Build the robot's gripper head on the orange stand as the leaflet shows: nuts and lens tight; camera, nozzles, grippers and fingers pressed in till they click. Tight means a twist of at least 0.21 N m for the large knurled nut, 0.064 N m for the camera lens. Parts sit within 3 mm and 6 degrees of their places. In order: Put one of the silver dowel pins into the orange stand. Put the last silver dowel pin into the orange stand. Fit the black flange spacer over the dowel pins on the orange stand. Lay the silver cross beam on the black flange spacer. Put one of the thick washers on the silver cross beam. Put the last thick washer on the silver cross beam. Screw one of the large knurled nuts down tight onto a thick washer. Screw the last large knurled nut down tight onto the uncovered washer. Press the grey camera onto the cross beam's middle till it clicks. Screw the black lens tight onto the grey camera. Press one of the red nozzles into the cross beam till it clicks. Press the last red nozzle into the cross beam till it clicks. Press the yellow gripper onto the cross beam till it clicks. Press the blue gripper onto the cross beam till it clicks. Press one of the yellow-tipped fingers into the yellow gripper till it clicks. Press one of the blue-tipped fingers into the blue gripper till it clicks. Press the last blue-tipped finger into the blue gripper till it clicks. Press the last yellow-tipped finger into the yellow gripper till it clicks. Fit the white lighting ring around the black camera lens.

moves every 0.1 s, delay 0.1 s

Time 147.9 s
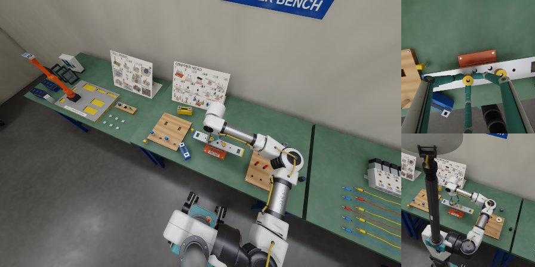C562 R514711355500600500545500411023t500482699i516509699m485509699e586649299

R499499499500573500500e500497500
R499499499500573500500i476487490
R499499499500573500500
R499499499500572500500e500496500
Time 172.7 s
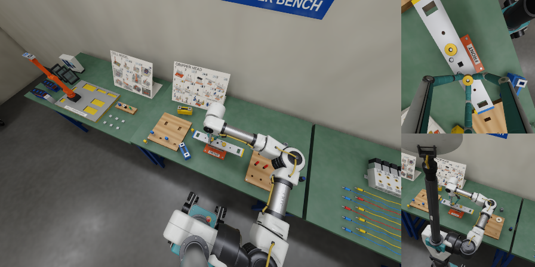C562 R514712356500600500401500484022t500482699i514509699m486509699e587648299

R499500499500561500500
R499500499500550500500
R499500499499543500500
R498500498500540500500
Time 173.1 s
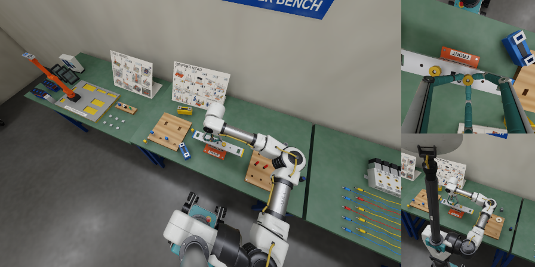C562 R514712356500600501426500567022t500482698i514509699m486509699e587647299

R498500498500540500500e500497500
R498500498500539500500
R498500499500539500500
R498499499500539500500i470484486m528479486
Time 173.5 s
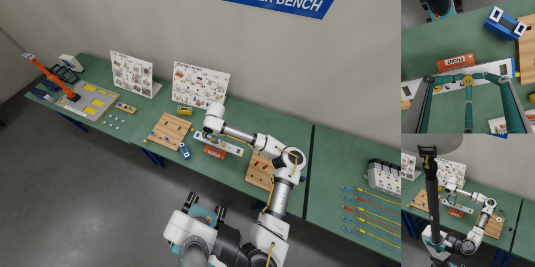C562 R514712355500600501467500594022t500482698i515508699m487511699e587645299

R498499499500539500500
R498500499500539500500i469486486m527478486
R498500499500540500500e501497499
R498499499500538500500i468488486m525477486
